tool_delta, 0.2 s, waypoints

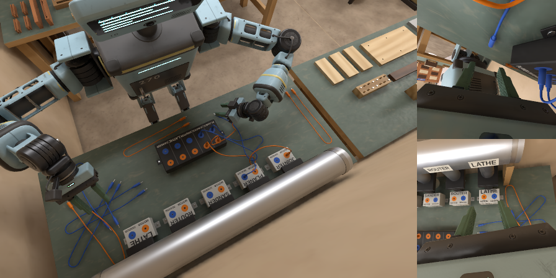R -321 645 58, 37 78 -50, -81 0 -59, 46. L 74 863 516, -69 62 38, -48 0 -87, 45. Base. Camera 935, 2 92 39, 100 -2 0

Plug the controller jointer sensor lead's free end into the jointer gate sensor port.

R500500500 L505500504500500500495 B500500500
